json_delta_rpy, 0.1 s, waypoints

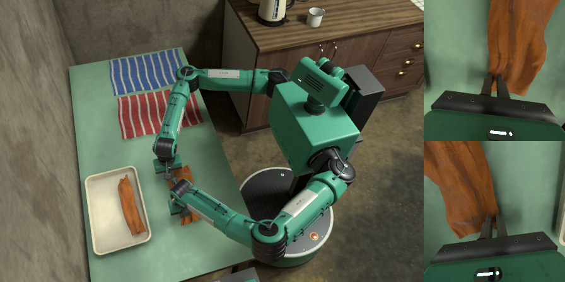R 627 -76 813, 1 2 -100, 100 -2 1, 10. L 611 117 814, -1 -5 -100, -100 2 1, 11. Base. Camera 721 729 2139, -20 -56 -80, -95 31 2

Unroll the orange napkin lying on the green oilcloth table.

{"right": {"position": {"x": -4.6, "y": -0.1, "z": -2.9}, "rotation": {"roll": 0.2, "pitch": 0.0, "yaw": 0.8}, "grip": 0.01}, "left": {"position": {"x": -3.3, "y": -0.1, "z": -0.9}, "rotation": {"roll": 0.2, "pitch": 0.3, "yaw": 0.0}, "grip": 0.03}, "base": {"forward": -0.2, "left": 0.1, "turn_left": 0.0}}
